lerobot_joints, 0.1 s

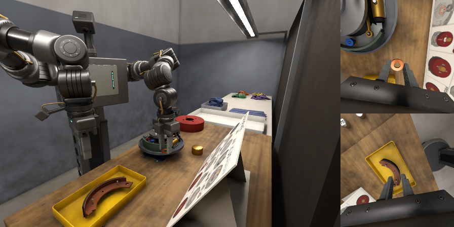R joints 113 26 -117 97 -72 19 72, 550 -226 172, 0 0 -100, -100 5 0, 22. L joints 103 -3 -119 64 -68 24 68, 612 50 110, 1 0 -100, 100 -1 1, 33. Torso joints 751. Base. Camera 1039 -355 425, -68 68 -27, 70 71 2
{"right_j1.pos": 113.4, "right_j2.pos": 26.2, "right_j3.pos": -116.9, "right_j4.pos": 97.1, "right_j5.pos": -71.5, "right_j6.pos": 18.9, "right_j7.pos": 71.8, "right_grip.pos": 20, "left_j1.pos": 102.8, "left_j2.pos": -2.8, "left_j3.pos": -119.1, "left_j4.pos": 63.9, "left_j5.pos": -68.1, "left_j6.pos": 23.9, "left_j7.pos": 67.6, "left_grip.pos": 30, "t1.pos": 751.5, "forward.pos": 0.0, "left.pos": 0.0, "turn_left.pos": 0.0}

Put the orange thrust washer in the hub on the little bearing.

{"right_j1.pos": 113.3, "right_j2.pos": 26.2, "right_j3.pos": -116.9, "right_j4.pos": 97.1, "right_j5.pos": -71.5, "right_j6.pos": 18.7, "right_j7.pos": 71.9, "right_grip.pos": 20, "left_j1.pos": 107.1, "left_j2.pos": 4.0, "left_j3.pos": -115.2, "left_j4.pos": 77.8, "left_j5.pos": -70.1, "left_j6.pos": 21.6, "left_j7.pos": 73.2, "left_grip.pos": 20, "t1.pos": 752.5, "forward.pos": -0.1, "left.pos": 0.0, "turn_left.pos": 0.0}
